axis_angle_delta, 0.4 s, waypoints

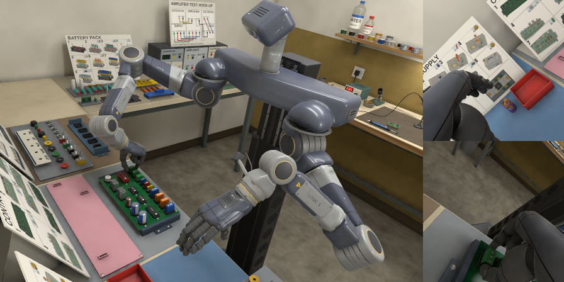R 340 -282 47, 0 -1 -100, -100 -1 0, 14, tips 15 26 124, 15 65 126, 7 45 62, -10 42 56, -22 41 51. L 440 235 191, 19 -4 -98, -96 20 -20, 96, tips 15 12 123, 21 -106 124, 4 -106 125, -13 -107 122, -28 -104 102. Base. Camera 832 599 741, -62 -62 -48, -75 64 14

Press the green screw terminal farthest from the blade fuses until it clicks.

right position: 0.2 0.0 0.7; gripper: 2.1; thumb: 0.0 -0.4 0.0; index: 0.0 0.6 0.0; middle: 0.0 -0.1 0.8; ring: 0.0 -0.1 0.8; little: 0.1 -0.1 0.6
left position: 0.0 0.0 0.0
base: 0.0 0.0 0.0
